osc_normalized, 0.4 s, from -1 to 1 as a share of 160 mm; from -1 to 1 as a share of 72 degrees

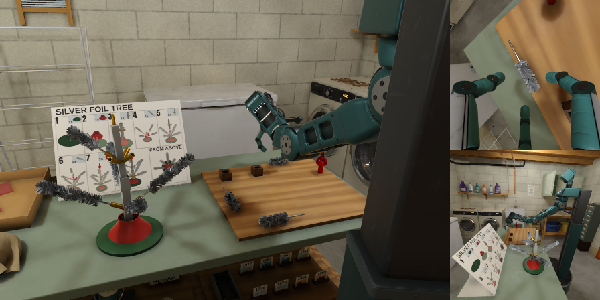R 687 156 84, 26 -18 -95, -75 58 -32, 81, tips 0 -48 153, 43 25 153, -42 24 153. Base. Camera -461 260 526, 93 8 -37, 8 -100 1

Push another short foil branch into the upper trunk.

[0.032, -0.012, -0.105, -0.001, -0.003, -0.004, -0.02, 0.000, 0.026, 0.000, -0.024, -0.014, 0.000, 0.023, -0.011, -0.001, 0.000, 0.000, 0.000]
